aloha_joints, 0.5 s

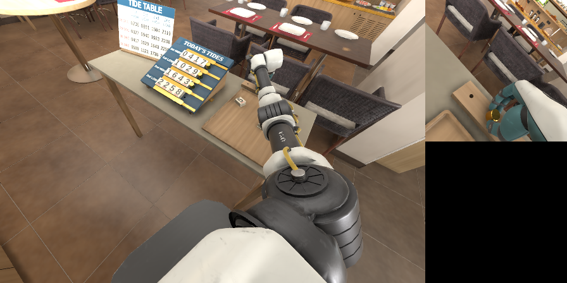R joints 53 50 42 17 -64 28, 487 -759 38, 0 0 -100, 50 -87 0, 17, tips 15 29 124, 24 61 125, 6 61 125, -10 40 66, -21 40 59. Torso joints 229. Base. Head -40 50. Camera 118 -56 531, 38 -41 -83, -64 -77 9
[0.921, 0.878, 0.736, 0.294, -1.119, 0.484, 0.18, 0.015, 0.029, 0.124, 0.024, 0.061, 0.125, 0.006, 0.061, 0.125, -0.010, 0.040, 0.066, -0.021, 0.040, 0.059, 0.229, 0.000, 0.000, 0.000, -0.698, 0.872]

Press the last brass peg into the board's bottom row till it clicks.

[0.875, 0.903, 0.942, 0.296, -1.281, 0.577, 0.00, 0.016, 0.046, 0.119, 0.022, 0.054, 0.122, 0.006, 0.052, 0.122, -0.010, 0.040, 0.061, -0.020, 0.040, 0.055, 0.229, 0.000, 0.000, 0.000, -0.695, 0.870]
